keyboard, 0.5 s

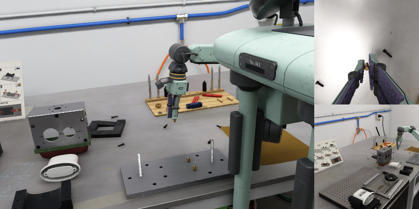R 39 437 1052, -13 99 -4, -34 -1 94, 9. Base. Camera 516, -2 35 94, 100 6 0

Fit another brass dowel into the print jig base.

> a21 f1 s142 q17 x9
